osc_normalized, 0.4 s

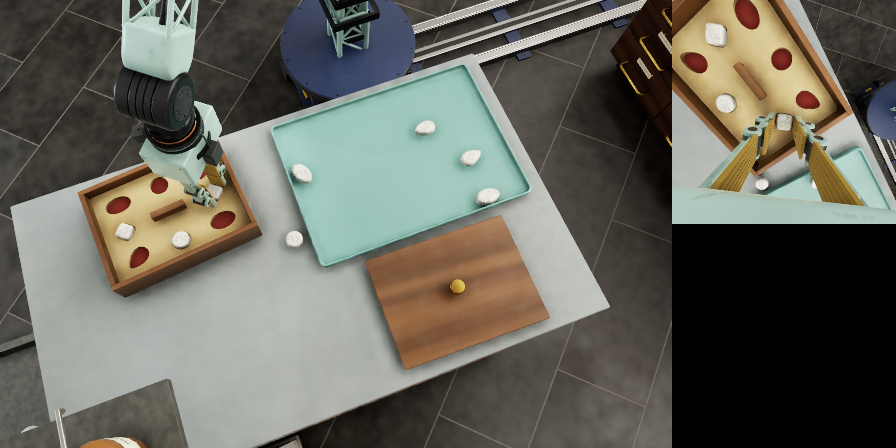R 702 -568 68, 0 0 -100, -77 64 0, 36. Camera 1200 -471 1083, -31 10 -94, 35 94 -2

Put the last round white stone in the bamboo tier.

[0.018, 0.018, 0.149, -0.001, -0.001, 0.013, 0.59]
